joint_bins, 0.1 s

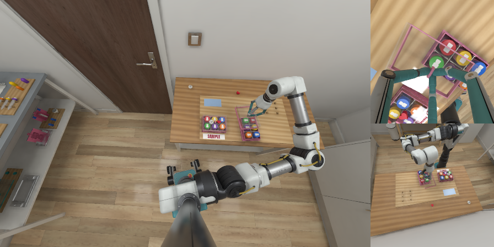R joints 142 92 -112 97 -88 113 12, 403 -524 129, -1 1 -100, -99 11 1, 1, tips 0 -10 199, 5 3 198, -4 3 199. Torso joints 249. Base. Camera 144 -24 897, 35 -7 -93, -21 -98 -1

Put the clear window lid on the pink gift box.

128 132 131 131 126 131 129 18 128 128 128 128 128 128 128 128 128 128 128 128 128
